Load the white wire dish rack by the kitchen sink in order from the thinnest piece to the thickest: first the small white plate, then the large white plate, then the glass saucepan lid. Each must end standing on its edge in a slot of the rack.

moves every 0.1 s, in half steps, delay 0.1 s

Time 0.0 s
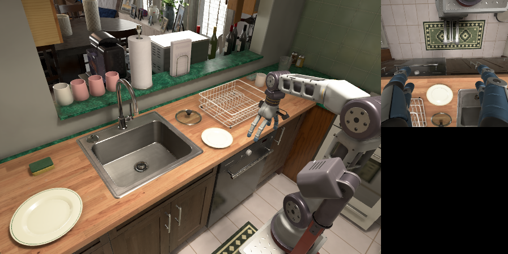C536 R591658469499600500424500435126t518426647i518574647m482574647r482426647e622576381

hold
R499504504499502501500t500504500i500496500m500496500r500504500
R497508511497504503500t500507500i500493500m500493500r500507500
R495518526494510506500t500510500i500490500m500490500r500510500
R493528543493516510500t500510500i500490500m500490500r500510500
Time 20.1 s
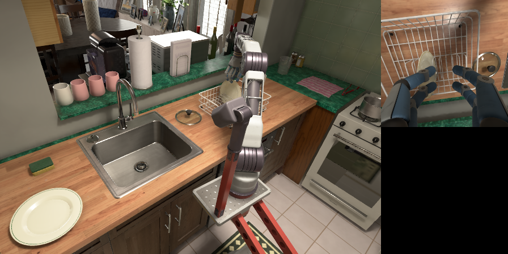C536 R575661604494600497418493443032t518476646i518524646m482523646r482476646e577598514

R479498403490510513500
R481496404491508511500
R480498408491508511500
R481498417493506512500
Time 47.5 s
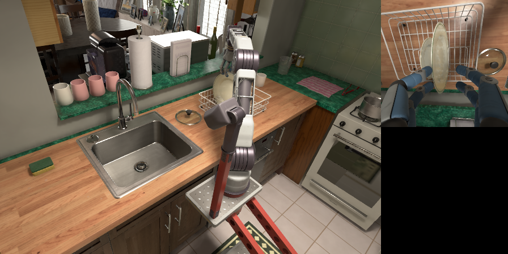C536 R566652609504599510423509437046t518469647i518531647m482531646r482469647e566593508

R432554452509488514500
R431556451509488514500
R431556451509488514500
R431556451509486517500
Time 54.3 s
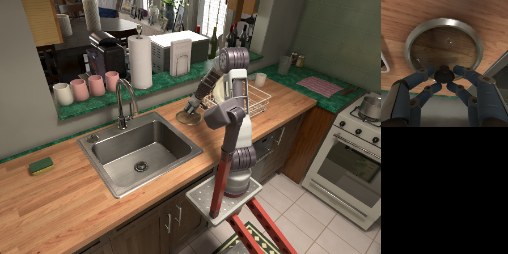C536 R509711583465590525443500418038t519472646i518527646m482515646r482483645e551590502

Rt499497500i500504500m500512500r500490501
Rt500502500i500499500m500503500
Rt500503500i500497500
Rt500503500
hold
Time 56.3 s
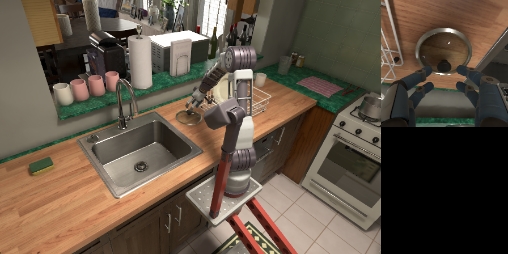C536 R514698580465591524443500418046t518469647i518531646m482531646r482469647e555585492

R501492499
hold
hold
hold
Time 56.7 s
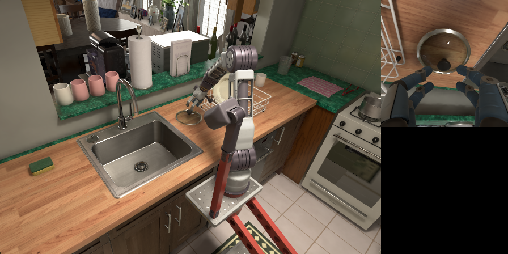C536 R515697579465591524443499418046t518469647i518531646m482531646r482469647e556584490

R499506501
R497512503
R494524506
R492532509
R489538509
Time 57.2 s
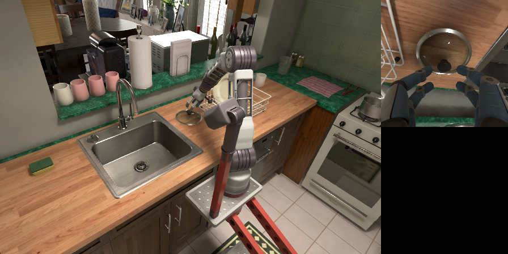C536 R514699580465591524443499418046t518469647i518531646m482531646r482469647e555585492

R488538510
R487534507
R489528509
R492522506
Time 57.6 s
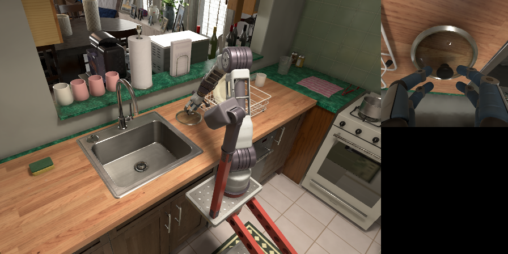C536 R512707582465591524443499418046t518469647i518531646m482531646r482469647e553588498

R494518506
R494510503
R497506503
R500504500
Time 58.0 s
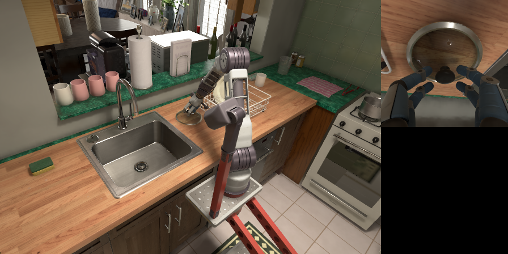C536 R510711583465591524443499418046t518469647i518531646m482531646r482469647e552590502

R500502500
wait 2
Rt500502500i500499500m500499500r500502500
Rt500505500i500495500m500496500r500505500
hold
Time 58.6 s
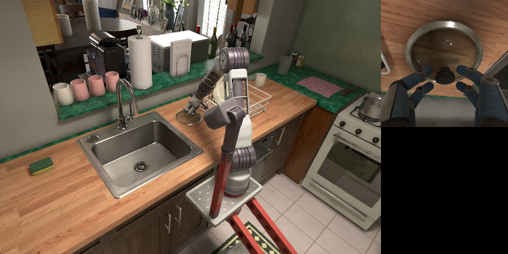C536 R510712583465591524443500418046t518469647i518531646m482531646r482469647e551590502

Rt500505500i500495500m500496500r500505500
Rt500505500i500495500m500496500r500505500
Rt500505500i500496500m500496500r500505500
Rt500505500i500495500m500496500r500505500
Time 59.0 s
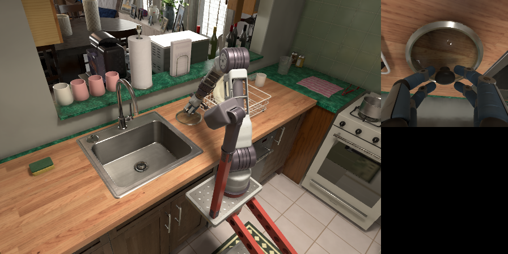C536 R510712583465591524443500418034t518476646i518526646m482527646r482475647e551590502

Rt500505500i500496500m500496500r500505500
Rt500505500i500496500m500496500r500505500
Rt500501500i500501500m500496501r500505500
Rt500499500m500496501r500505500
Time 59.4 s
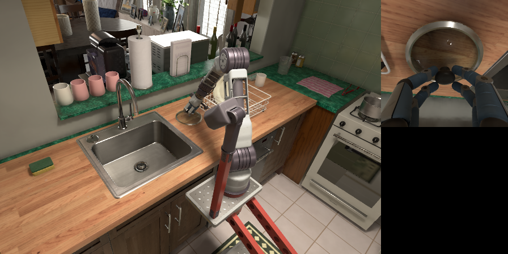C536 R510712583465591524443500418025t518481647i518522647m482522646r482481647e551590502

Rm500496500r500505500
Rm500495500r500505500
Rm500494500r500505500
Rr500500499
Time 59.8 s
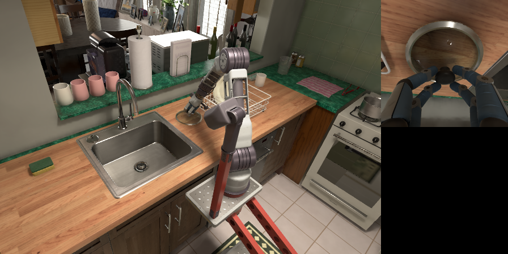C536 R510712583465591524443500418027t518480647i518523647m482518647r482485647e551590502

Rt500506498i500493498m500493497r500507497
Rt500514495i500481493m500482491r500519491
Rt500521491i500471488m500472485r500529485
Rt500521490i500471486m500474486r500526486
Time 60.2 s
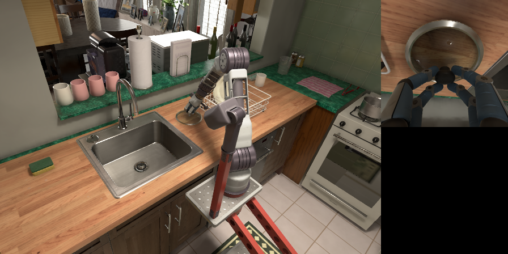C536 R510712583465591524443499418022t519482646i518521646m482511645r482492644e551590502

Rt499521490i500469486m500479489r500521489
Rt499522489i500467484m500479489r500520489
Rt499521490i500469485m500481490r500518490
Ri500471487m500482491r500518491
R500498500
R500492500
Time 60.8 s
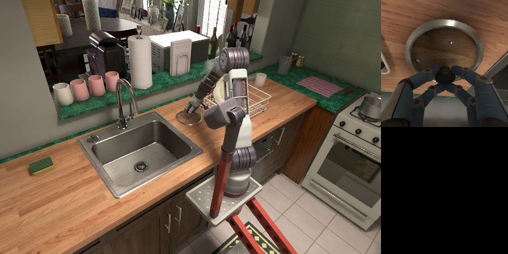C536 R510712583465591524443500418020t519484646i518520646m482507643r482495643e551590502

R500484500
R500470500501500499500
R501458499t499522489i500468484m500480489r500519489
R503446497498496496500t499525487i500465481m500476487r500523486
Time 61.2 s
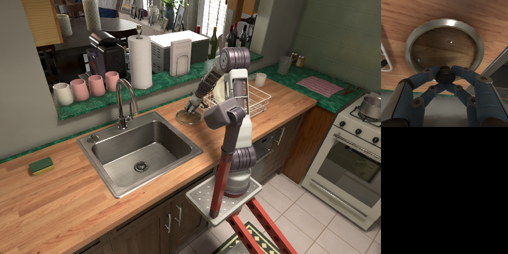C536 R510709583465591524443500418020t520484645i518520646m482508644r482496644e552589500

R507444496496492493500t499528485i500461478m500473484r500526483
R510448493493486487500t498529484i500460477m500472483r500528482
R515454490490480482500r500531477
R517458488490476479500t498528485m500469479
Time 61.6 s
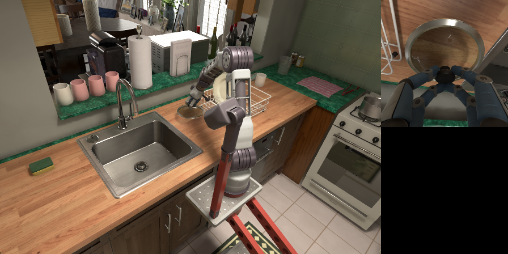C536 R511697582469593520448501415020t520484645i518520645m482507644r482496643e553586494

R518458487489474476500
R518460487489474473500
R518460487489474473500
R518462487491474475500
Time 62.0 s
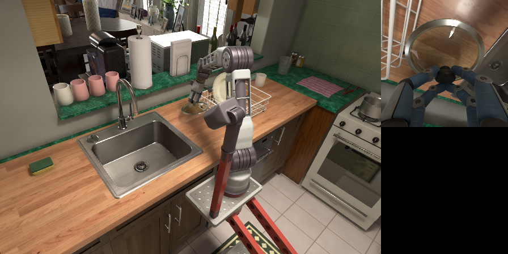C536 R515690579481598509463501407020t520484645i518520645m482507644r482496643e552586493

R520462488492474473500i501460477r500530478
R521462490495474473500i501460477
R520462491495474473500i501460477
R520462491495474473500i501460477
